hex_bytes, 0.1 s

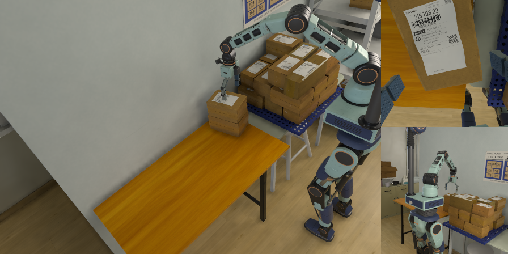R 57 1022 1310, -3 100 -5, 54 6 84, 138. Base. Camera 2027, -11 68 72, 99 16 0

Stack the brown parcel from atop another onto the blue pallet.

8718078898368107EE000800800800
